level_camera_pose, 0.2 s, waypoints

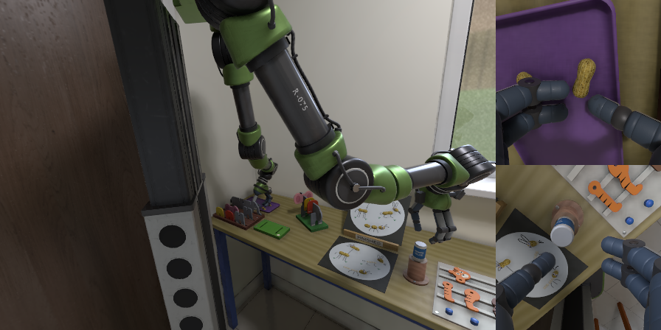R 487 418 578, 0 100 0, 12 0 -99, 43, tips 0 -31 146, 12 30 147, -12 30 147. L 28 593 1174, 0 100 0, -85 0 -53, 16, tips 0 17 129, 12 -16 130, -12 -16 131. Base. Camera 1381, -3 27 96, 100 9 0
R622604395500600500512500401043t500500500i500500500m500500500 L507648543500600500415500447016t500500500i500500500m500500500 B500500500

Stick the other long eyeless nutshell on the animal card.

R622605394500600500512500401044 L507649544500600500415500447011t500496500i500504500m500504500
